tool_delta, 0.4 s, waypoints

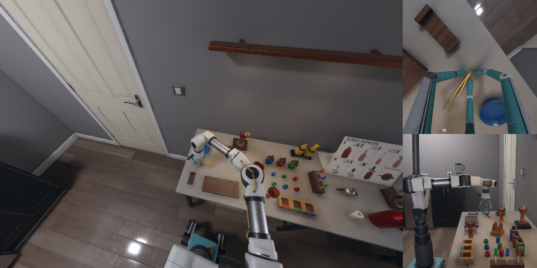R -28 971 471, -2 100 0, -9 0 100, 22, tips 0 -18 199, 15 9 200, -15 9 199. Base. Camera 983, 0 78 62, 100 0 0

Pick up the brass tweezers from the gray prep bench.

R500500501500500500486t500509500i493496500m506497500 B500500500
